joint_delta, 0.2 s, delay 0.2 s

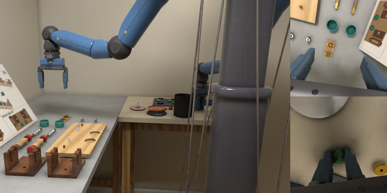R joints -23 23 54 0 -77 -7, 518 -31 14, 0 0 -100, -50 87 0, 27. L joints 72 27 77 0 -104 -72, 242 703 179, 0 0 -100, 0 100 0, 94. Torso joints 823. Base. Camera -934 331 409, 97 -3 -22, -3 -100 3

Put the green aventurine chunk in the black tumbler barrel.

R495479587500434505473 L501500500500500500500 B500500500
